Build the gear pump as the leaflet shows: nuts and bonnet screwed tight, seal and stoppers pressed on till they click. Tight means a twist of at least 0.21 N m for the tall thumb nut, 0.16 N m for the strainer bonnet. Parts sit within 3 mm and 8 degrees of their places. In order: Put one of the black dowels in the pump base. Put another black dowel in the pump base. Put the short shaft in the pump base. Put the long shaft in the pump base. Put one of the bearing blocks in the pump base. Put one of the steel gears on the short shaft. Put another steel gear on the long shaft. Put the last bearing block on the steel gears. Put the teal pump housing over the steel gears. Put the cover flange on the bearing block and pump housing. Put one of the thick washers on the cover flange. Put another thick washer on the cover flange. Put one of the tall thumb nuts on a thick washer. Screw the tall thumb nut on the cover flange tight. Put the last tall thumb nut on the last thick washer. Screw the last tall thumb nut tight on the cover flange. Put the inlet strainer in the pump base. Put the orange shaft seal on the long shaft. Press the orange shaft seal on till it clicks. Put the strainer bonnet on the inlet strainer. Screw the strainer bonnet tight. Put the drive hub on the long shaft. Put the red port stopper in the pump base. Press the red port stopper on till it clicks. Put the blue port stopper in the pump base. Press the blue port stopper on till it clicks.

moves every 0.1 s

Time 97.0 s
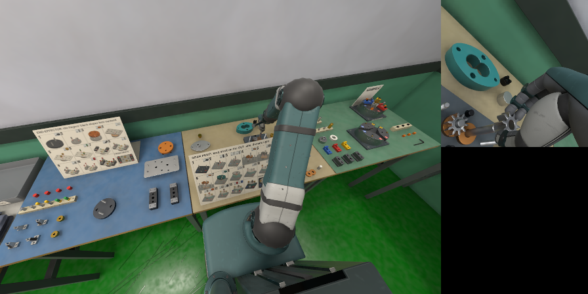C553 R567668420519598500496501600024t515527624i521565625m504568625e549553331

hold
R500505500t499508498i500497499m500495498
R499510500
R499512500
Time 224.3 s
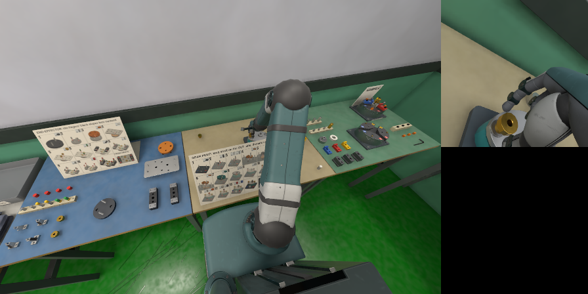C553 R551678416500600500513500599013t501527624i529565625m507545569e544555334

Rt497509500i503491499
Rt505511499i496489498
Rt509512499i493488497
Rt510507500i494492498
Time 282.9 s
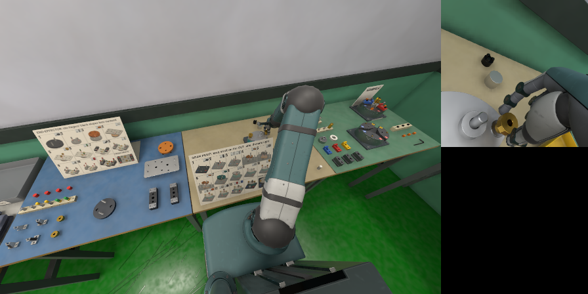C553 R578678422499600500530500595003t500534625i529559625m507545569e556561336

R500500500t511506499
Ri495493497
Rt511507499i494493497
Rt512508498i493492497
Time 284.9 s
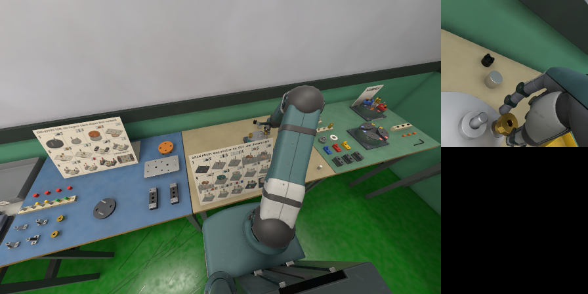C552 R578678423499600500530500595003t501533625i529559625m507545569e556561336

Rt511506499i495492497
Ri494493497
Rt511507498i493492497
Rt512508497i493492496
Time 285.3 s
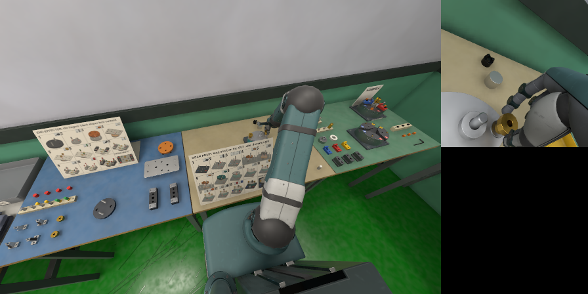C553 R578678423499600500530500595008t505530625i524562626m507545569e556561336

Rt513510497i494491496
Rt512511497i495490496
Rt510512497
Rt504500500i497501500
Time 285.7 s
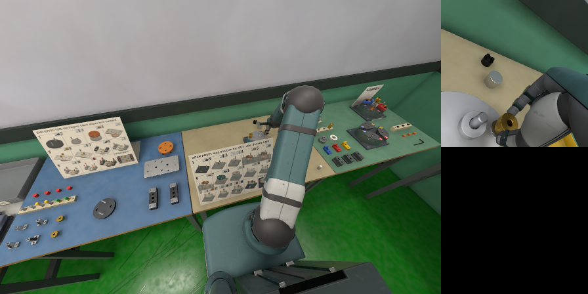C553 R578678423499600500530500595012t514527625i516564625m507545569e556561336

Rt502497500i498503500
Rt501496500i499505500
Rt498497500i503503500
Rt491500500i509500500
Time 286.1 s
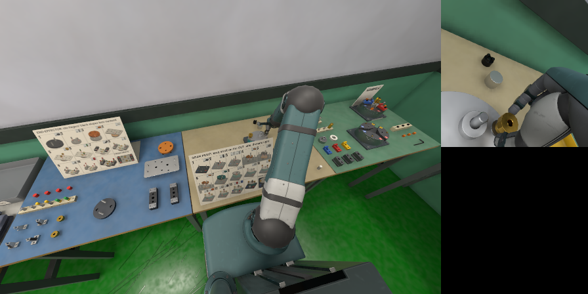C553 R578678422499600500530500595018t513523625i517569625m507545569e556561336

Rt486504500i514496500
Rt485507500i513493500
Rt492508499i508492499
Rt501510499i500491498
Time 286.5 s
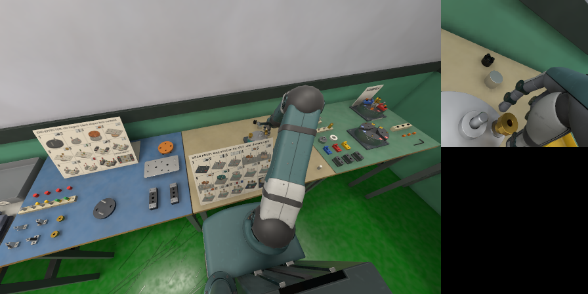C553 R578678422499600500530500595007t498530625i532561625m507545569e556561336

Rt508512499i494488497
Rt509512499i493489497
Rt510507500i495492498
Ri495493498
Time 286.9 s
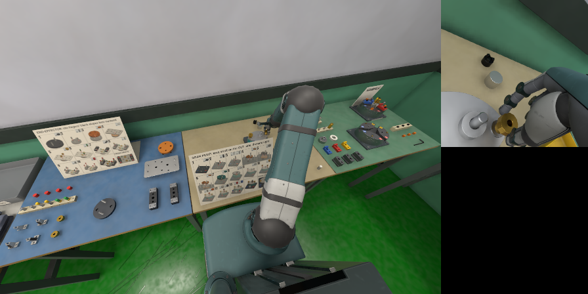C552 R578678423499600500530500595003t501533625i529559625m507545569e556561336

Rt511506499i494493497
Rt511507498i493493497
Rt512508497i493492496
Rt513509497i494492496
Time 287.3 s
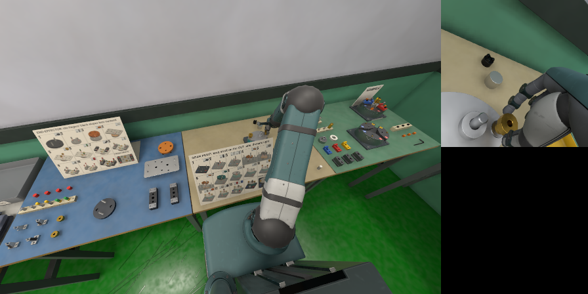C553 R578678423499600500530500595009t506529625i522563625m507545569e556561336

Ri495491497
Rt511512497i496490497
Ri497489497
Rt503498500i497502500
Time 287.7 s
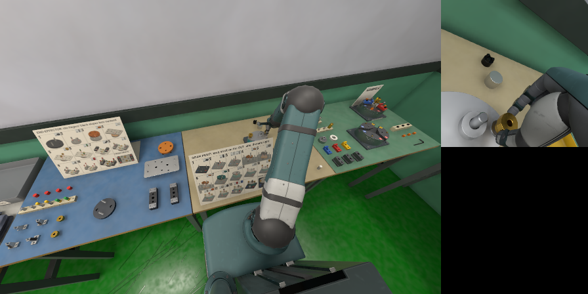C552 R578678423499600500530500595012t514527625i515565625m507545569e556561336

Rt501495500i499504500
Rt499496500i501504500
Rt494498500i507502500
Rt487502500i512498500
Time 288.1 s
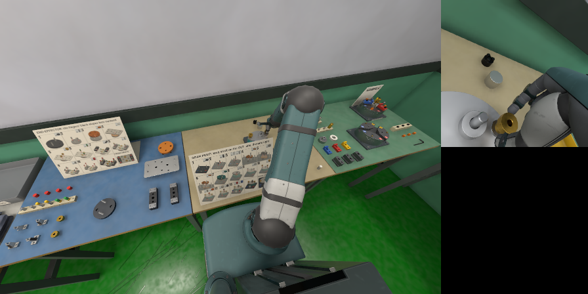C553 R578678422499600500530500595018t511523625i519569625m507545569e556561336

Rt484507500i514494500
Rt489509499i510492499
Rt498510499i503491499
Rt506511499i496489498
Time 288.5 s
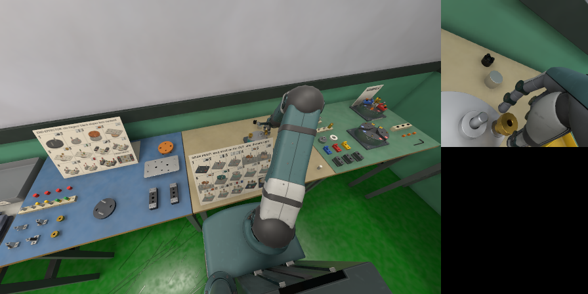C553 R578678422499600500530500595004t499533625i531559625m507545569e556561336

Rt509512499i493488497
Rt510507500i495492498
Ri495493498
Rt511506499i495493497
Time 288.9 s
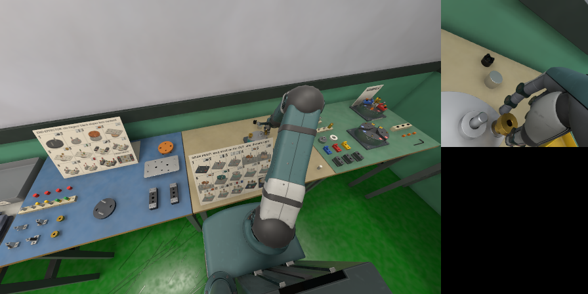C552 R578678423499600500530500595004t502533625i528559626m507545569e556561336

Rt511507498i494493496
Rt512507498i494493496
Rt512508497i493492496
Rt512509497i493491497
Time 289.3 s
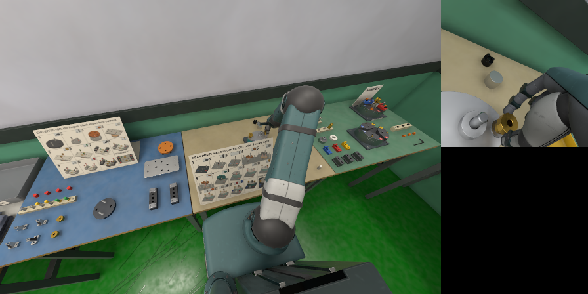C553 R578678423499600500530500595010t508529625i521563625m507545569e556561336

Rt511511497
Rt509512497i497490497
Rt504499500i498501500
Rt502496500i498504500
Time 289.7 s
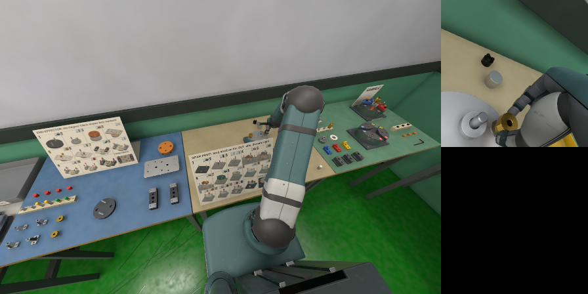C553 R578678423499600500530500595014t514526625i516565625m507545569e556561336

Rt501496500i500505500
Rt496497500i504503500
Rt490501500i510500500
Rt485505500i514495500
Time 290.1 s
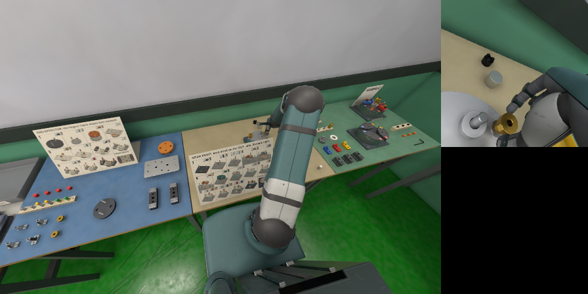C553 R578678422499600500530500595017t508524625i522568625m507545569e556561336

Rt486508500i513492500
Rt493509499i506492499
Rt502510499i498490498
Rt509512499i494488497
